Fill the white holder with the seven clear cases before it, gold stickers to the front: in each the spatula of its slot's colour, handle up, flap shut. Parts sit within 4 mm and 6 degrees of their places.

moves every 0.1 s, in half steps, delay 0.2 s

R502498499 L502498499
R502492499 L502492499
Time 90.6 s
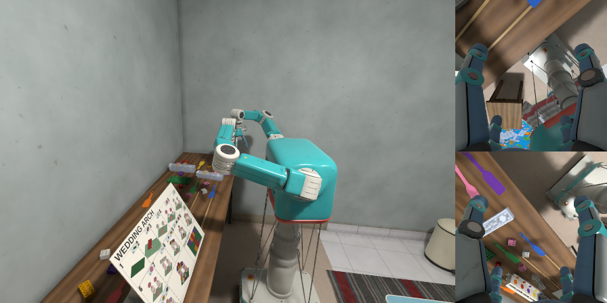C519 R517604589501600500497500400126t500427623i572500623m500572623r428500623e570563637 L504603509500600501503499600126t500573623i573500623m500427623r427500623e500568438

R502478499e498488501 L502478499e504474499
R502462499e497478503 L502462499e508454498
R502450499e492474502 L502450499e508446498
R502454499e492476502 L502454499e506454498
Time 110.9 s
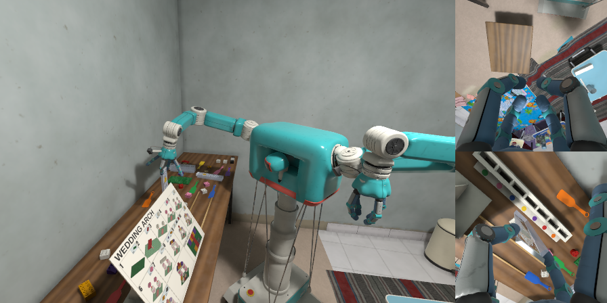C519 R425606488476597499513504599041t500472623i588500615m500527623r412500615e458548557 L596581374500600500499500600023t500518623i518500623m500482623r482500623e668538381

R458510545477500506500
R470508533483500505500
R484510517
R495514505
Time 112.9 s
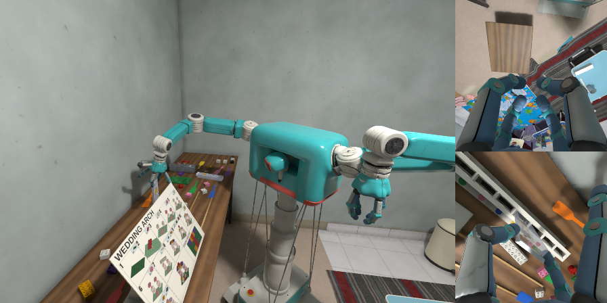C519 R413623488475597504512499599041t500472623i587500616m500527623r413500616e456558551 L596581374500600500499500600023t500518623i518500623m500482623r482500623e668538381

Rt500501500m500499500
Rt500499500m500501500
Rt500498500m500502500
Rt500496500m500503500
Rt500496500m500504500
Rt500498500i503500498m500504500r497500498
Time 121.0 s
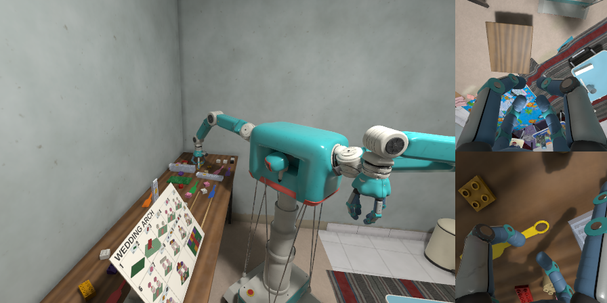C519 R447665646500600503401500485023t500482611i594500610m500518611r406500610e482562605 L596581374500600500499500600023t500518623i518500623m500482623r482500623e668538381

R500516500
R500506500i504500497
hold
Ri503500497
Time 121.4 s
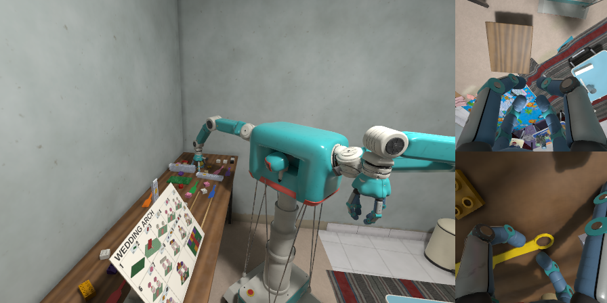C519 R447672646499600503402500482023t500482611i595500610m500518611r406500610e480568604 L596581374500600500499500600023t500518623i518500623m500482623r482500623e668538381

Ri500500499
Rt500503501i499500501m500496501r498500498
Rt500504501
Rm500496501
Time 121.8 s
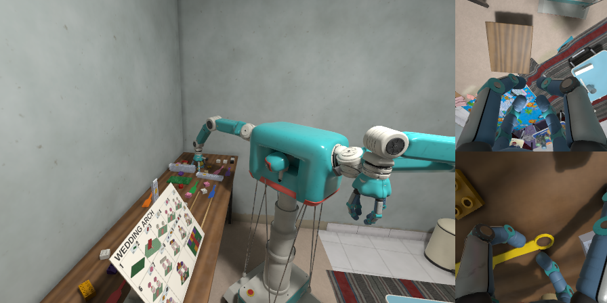C519 R447672646499600503402500482023t500482610i597500607m500518611r406500610e480569604 L596581374500600500499500600023t500518623i518500623m500482623r482500623e668538381

R500502500t500504501m500495501
Rt500503501
Rt500499500m500499500
Rt500501498i498500502m500495497r499500499
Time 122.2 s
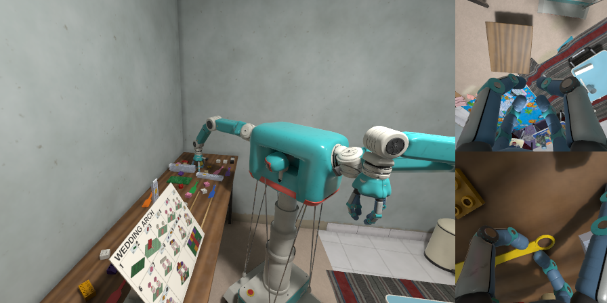C519 R447672646499600503402499482013t500487611i597500608m500514611r406500611e480569604 L596581374500600500499500600023t500518623i518500623m500482623r482500623e668538381

Rt500504496i495500504m500491493r501500501
R502498499t500503498m500494496r503500502
R502484499t500505498i495500504m500493496r503500503
R501468502500502500500t500505497i495500504m500492495r504500503
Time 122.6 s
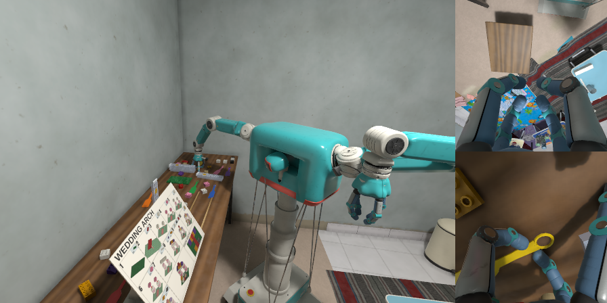C519 R447672646499600503402499482013t500487610i596500609m500512610r407500611e480569604 L596581374500600500499500600023t500518623i518500623m500482623r482500623e668538381

R501458504496504499500t500506497i495500504m500492495r505500504
R502452506491508498500t500506496i495500504m500491494r505500504
R501444510484518500500t500507496i495500504m500490494r505500504
R502434514473528499500t500508495i494500504m500489493r502500502
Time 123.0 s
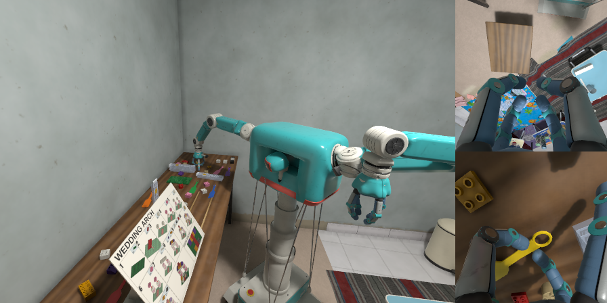C519 R447666646500600501401500484011t500487610i590500613m500511610r411500614e481564605 L596581374500600500499500600023t500518623i518500623m500482623r482500623e668538381

R504424515468530498500i494500504r501500501
R504416514471528500500
R505404505477516500500t500508494i495500503m500488492r501500500
R509400487485498500500
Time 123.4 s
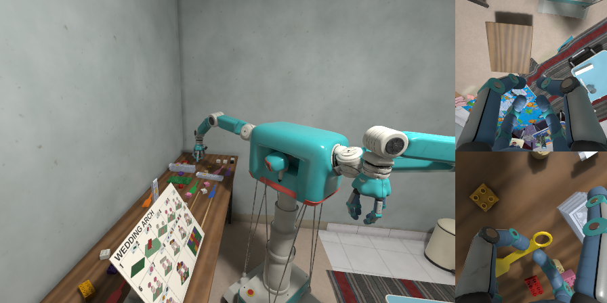C519 R447651649498598482400499505010t500488611i584500618m500512611r415500617e484562607 L596581374500600500499500600023t500518623i518500623m500482623r482500623e668538381

R518420454496474499500
R525442423504452501500i498500501r504500502
R526450404507438502500i498500501r506500503
R525448396507432502500
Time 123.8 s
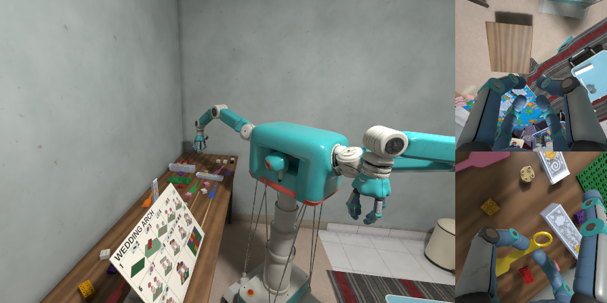C519 R450633642501597474400500496010t500488611i580500620m500512611r416500618e488549608 L596581374500600500499500600023t500518623i518500623m500482623r482500623e668538381

R526446389507428502500i498500501r505500503e561422488
R527446387507426502500r504500502e556434485
R525446387507426504500e549442481
R523444388505426505500e544450478
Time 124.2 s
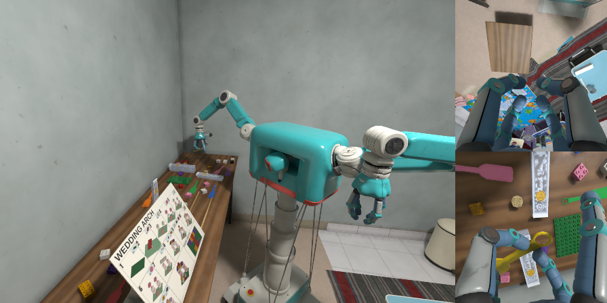C519 R455622620510598482415499447010t500488611i579500621m500512611r422500621e502528606 L596581374500600500499500600023t500518623i518500623m500482623r482500623e668538381

R521446387504426505500e538460479
R519446387504426505500e533468483
R517444388504428507500e528478490
R515446386502430508500e522502511
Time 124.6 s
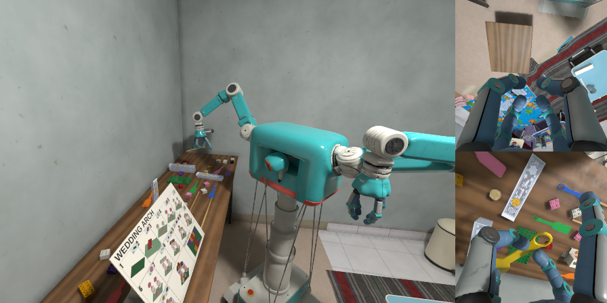C519 R459610595512599493457499410010t500488611i578500621m500512611r424500622e512516601 L596581374500600500499500600023t500518623i518500623m500482623r482500623e667538381

R515446386500430506500e508528531
R513446389498430507500e488532526
R511448389498432507500
R510448385498432507500
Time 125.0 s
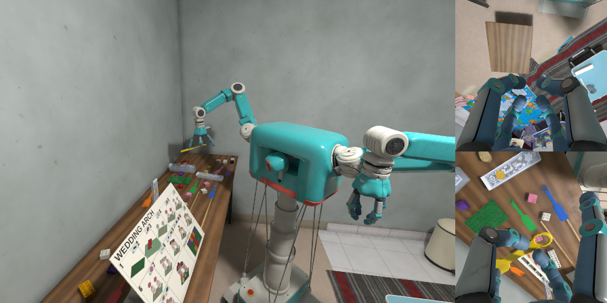C519 R462598570508600501510500400010t500488611i578500621m500512611r424500622e516516603 L596581374500600500499500600023t500518623i518500623m500482623r482500623e668538381

R511448387497434505500
R510450392495436505500
R508458407495444505500
R508466429497458503500
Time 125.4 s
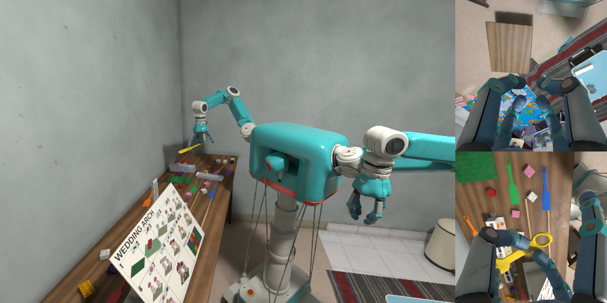C519 R464587546502600502557500418010t500488611i578500621m500512611r424500622e506522604 L596581374500600500499500600023t500518623i518500623m500482623r482500623e668538381

R505478457496476501500
R502490483498490501500
R501496498
hold
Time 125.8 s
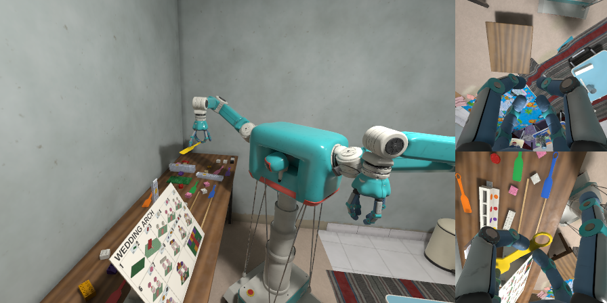C519 R465582532500600500577500436010t500488611i578500621m500512611r424500622e487537601 L596581374500600500499500600023t500518623i518500623m500482623r482500623e668538381

hold
hold
B500500498
B500500487
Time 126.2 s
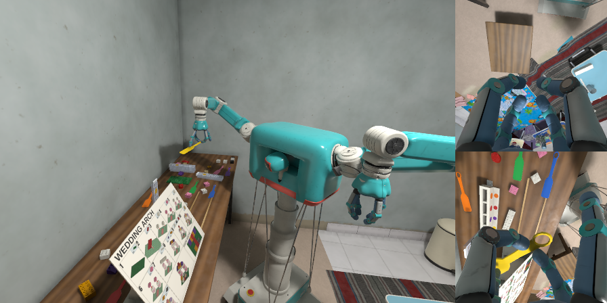C519 R465582532500600500578500437010t500488611i578500621m500512611r424500622e486538601 L596581374500600500499500600023t500518623i518500623m500482623r482500623e668538381

B500500470
L499498502 B500500455
R501498502 L498498501 B500499452
B500498459
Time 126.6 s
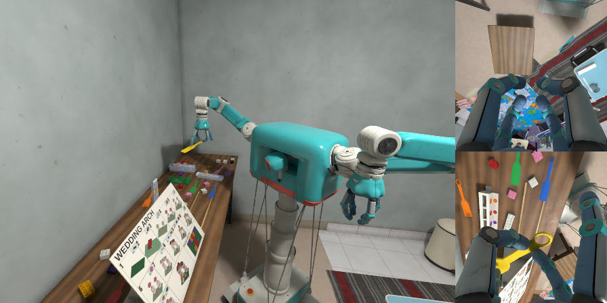C519 R468582540500600500573500432010t500488611i578500621m500512611r424500622e494538607 L587581373500600500506500600023t500518623i518500623m500482623r482500623e659538375

B500497478
hold
R499498498 L502498499
hold
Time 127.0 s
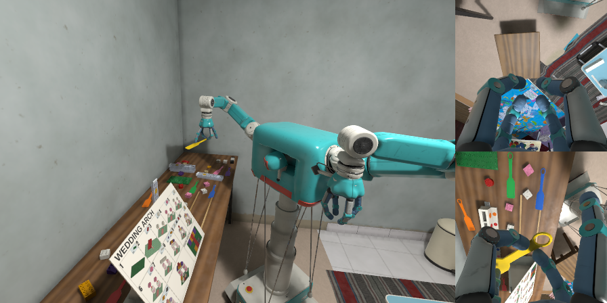C519 R472582548500600500568500426010t500488611i578500621m500512611r424500622e503538613 L578581373500600500513500599023t500518623i518500623m500482623r482500623e650538369

hold
hold
R496498486503484497500 B500500500
R491498474509466495500e407590463
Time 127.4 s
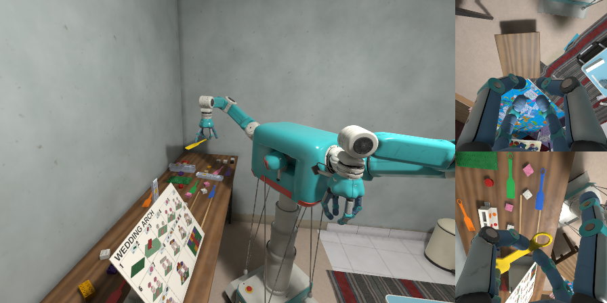C519 R472582548500600500568500426010t500488611i578500621m500512611r424500622e502539613 L578581373500600500513500599023t500518623i518500623m500482623r482500623e650538369

R482500457512450492500e402572436
R481498445516436491500e416530419
R481496439521430492500e434490417
R475496440521428494500e451466420
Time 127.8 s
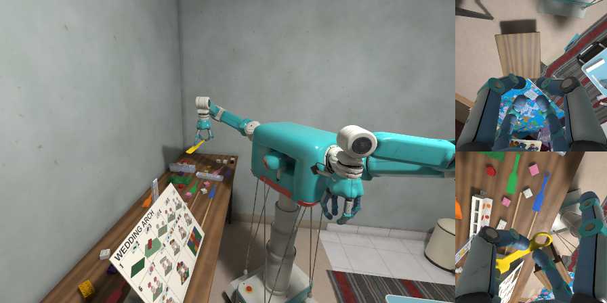C519 R469582541504600508586501449010t500488611i578500621m500512611r424500622e487552606 L578581373500600500513500599023t500518623i518500623m500482623r482500623e650538369

R467496441520428499500e464454421
R462496438521426501500e470456419
R459494432522426504500e473464416
R456494429521424507500e481462416
